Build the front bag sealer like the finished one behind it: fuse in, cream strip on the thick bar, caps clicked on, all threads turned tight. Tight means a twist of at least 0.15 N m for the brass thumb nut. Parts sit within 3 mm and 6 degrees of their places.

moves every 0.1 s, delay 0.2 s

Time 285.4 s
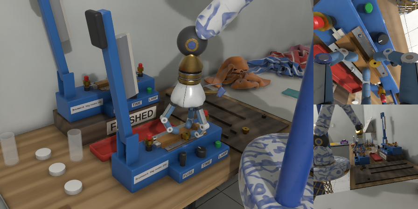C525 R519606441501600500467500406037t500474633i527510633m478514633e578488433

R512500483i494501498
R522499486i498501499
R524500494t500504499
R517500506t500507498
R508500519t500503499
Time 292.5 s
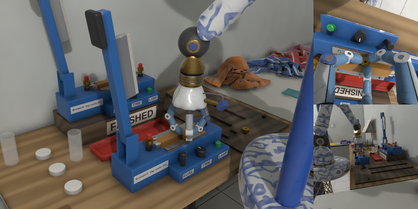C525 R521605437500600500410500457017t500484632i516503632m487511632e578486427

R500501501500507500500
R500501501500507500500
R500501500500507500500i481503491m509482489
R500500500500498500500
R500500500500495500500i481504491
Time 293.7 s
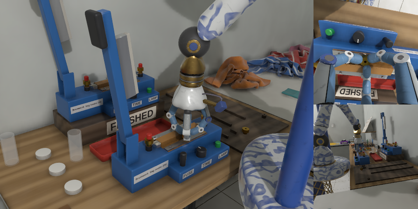C525 R521605436500600500406500466016t500484633i515504633m486511633e578486426

Rt500497500i502502500m497501500
Rt500496500i503502500m497502500
Rt500494500i506505500m495502500
Ri504505500m496501500
Rt500498500m497500500
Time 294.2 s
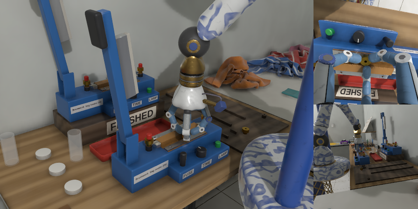C525 R521605437500600500406500467022t500481633i517506633m484512633e578486426

Ri500503500m499499500
hold
hold
R500493500
R501481501
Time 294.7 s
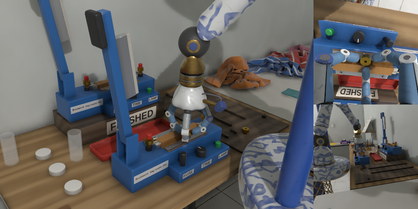C525 R521605437500600500406500467030t500477633i520512633m480512633e578486426

R509474506
R522476516500501500500
R534484525500503500500
R543495530500503500500
R546503532500503500500
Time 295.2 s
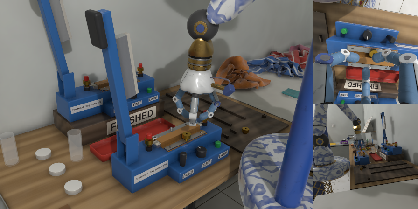C525 R527595442500600500405500468030t500477633i520512633m480512633e587483422

R546506533500504499500
R547506534500505499500
R547506533500504499500
R547508533501504499500
R546511533501504499500
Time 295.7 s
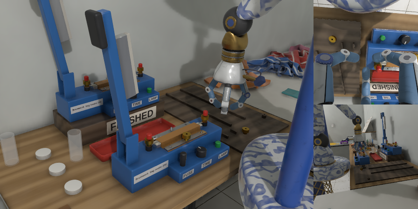C525 R552597460499600499403499475030t500477633i520512633m480512633e597482417

R541518529501504499500
R530530521
R517535512500501499500
R507529505500501499500
R502519501
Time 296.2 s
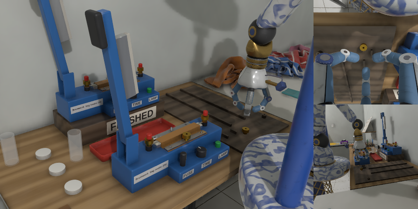C525 R573608475499600499402499481030t500477633i520512633m480512633e596483426

R501508500
R500502500
hold
hold
R499509499501500500500
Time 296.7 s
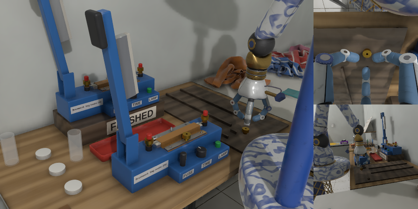C525 R574615476500600499402500482030t500477633i520512633m480512633e593485435

R498517498
R498518499
R500514499
R501508499
hold
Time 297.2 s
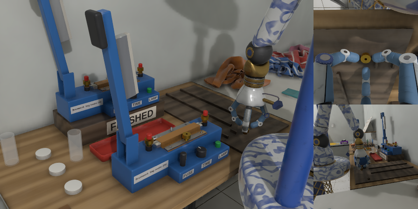C525 R573621476500600500402500482030t500477633i520512633m480512633e591487440

R500500500
hold
Rt500503500i497498500m503498500
Rt500506500i495497500m505497500
Rm505497500
Rt500504499i495497499m505497499
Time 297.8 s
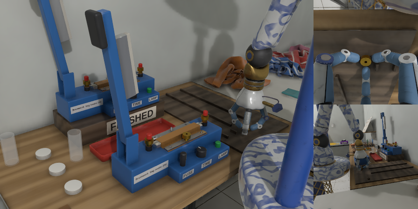C525 R573623475500600500402500482027t500478633i519511633m482511633e590488442

Rt500504499i495497499m505497499
Rt500499499i499499499m501499499
Rt500501499i497498498m503498498
Rt500503497i494497495m506496495
R500497500t500503498i495498497m504497497
R500485500
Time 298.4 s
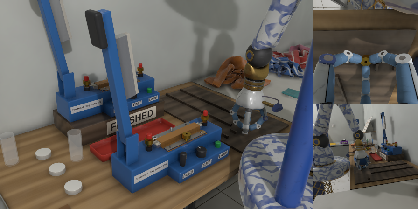C525 R573623476500600500402500482018t500482633i515508633m486508633e590488442

R498470499m505498498
R492456497m505498497
R484448494500499500500t500504498i495497496m506498496
R471452488i494497496m507497496
R458463483
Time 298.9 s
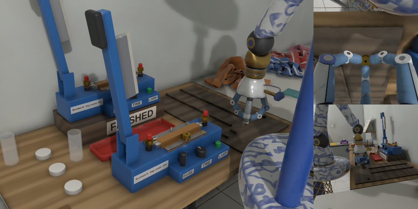C525 R572610475500600501402500482017t500483632i514508632m486507632e595484430

R449476480
R444486477499500500500i494496496
R442493476
R441496476
R441496476
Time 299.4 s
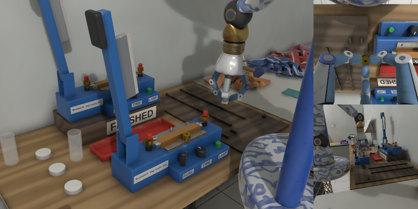C525 R549592465501600501402501481017t500483632i514508632m486507632e596482419

R441498475
R447507477
R456516482
R474522489e474510510
R489523495
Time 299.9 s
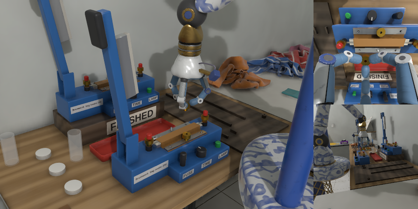C525 R518591451501600501402501481017t500483632i514507632m486507632e582485427

R498514498
R500505500500500500500
hold
hold
hold
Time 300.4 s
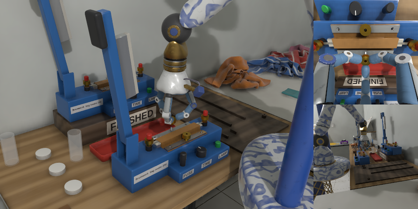C525 R511600448501600501402501481017t500483632i514507632m486507632e574489431

R500502501497500497500
R499504502495500494500
R498505502494500493500
R499505501495500494500
R500506501
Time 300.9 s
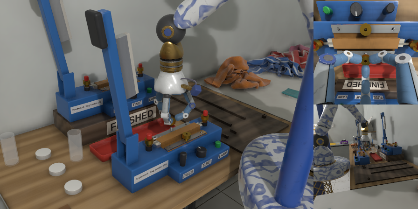C525 R511601448507600496402506481017t500483632i515507632m486507632e571491433

R500506500
R500505500
R500505500
R500504500
R500500500
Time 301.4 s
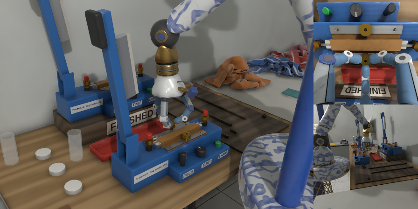C525 R511604449511599493402509481016t500483632i515507632m486507632e567493436

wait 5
Rt500505497m505499497
Rt500502498i497499498m503499498
Rt500499500i500500501m500499500
Ri501501500m499500500
Rt500498500i502501500m498501500
Rt500497500i503502500m497502500
Rt500495500i505503500m494504500
Rt500494500i506505500m493505501
R500499500m494504501
hold
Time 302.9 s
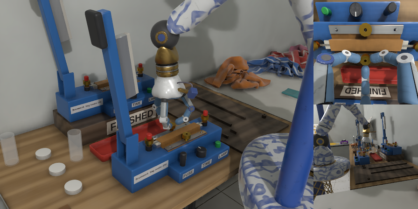C525 R511605449510599493402509481024t500479633i518509632m484509632e567494437

hold
hold
hold
R501501499503500503500
R502502499507500509500
R497502502507500509500
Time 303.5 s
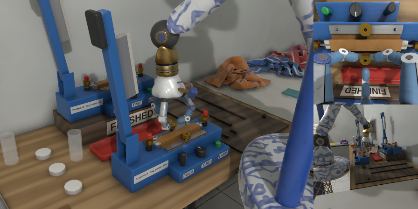C525 R511605449510599493402509481035t500474633i522513632m478513633e567494436

R488502507
R486503500
R494501484
R504499478500500501500
R512500483t500506498
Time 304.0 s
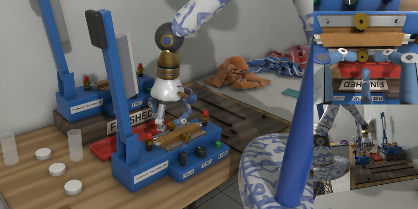C525 R507606450501600500402501481037t500471633i522513632m478513633e568492434

R519500497t500505498
R524499509t500501500
R518500516
R508501519
R494500518t500499500m503493498
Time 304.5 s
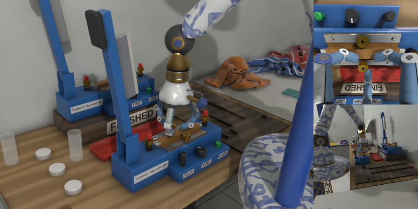C525 R514606445499600501402500481039t500475632i522513632m477521634e573489431

R481500516m501498499
R477500508
R479501498i492504499m500501500
R488500485i492501498
R497499475i498500499
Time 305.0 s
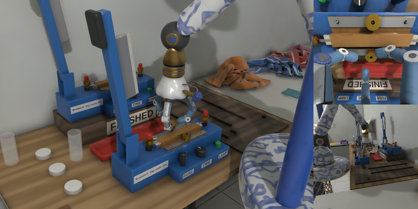C525 R509606453500600500402500481039t500474632i528512634m478512632e570492435

R505500475
R512500483t500506498i501500500
R519500497t500505498
R524499509t500501500
R518500516
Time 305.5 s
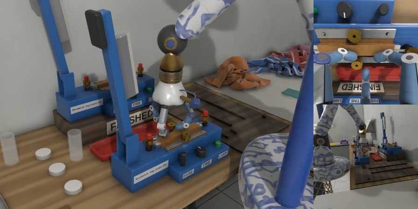C525 R509606444500600500402500481036t500473633i522513632m478513632e570491431

R508501520m501491499
R494500518m504493498
R481500515m501497499
R477500508m500499500
R479501498i492503499m499500500
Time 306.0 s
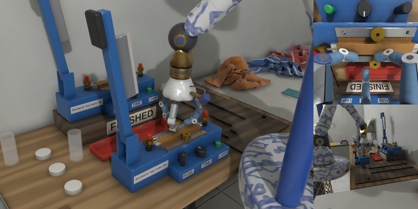C525 R515606451500600500402500481037t500474633i525511632m478513633e573490433

R488501485i492500499m500501500
R497499475i498500500
R505500475
R512500483i501500500
R519500497t500504498
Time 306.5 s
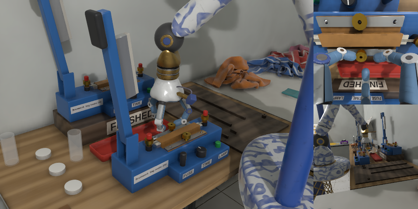C525 R507606448501600500402501481038t500469634i522513632m478513632e568492434

R524499509t500501499
R518500516
R508501520m501492499
R494500518m503492498
R481500516m501497499
